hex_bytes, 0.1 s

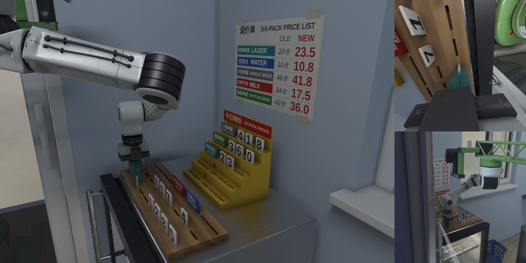R -218 440 886, 0 100 0, -89 0 -45, 4. Base. Camera 492, 0 30 95, 100 1 0

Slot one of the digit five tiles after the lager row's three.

8058017CB800800800FFF800800800
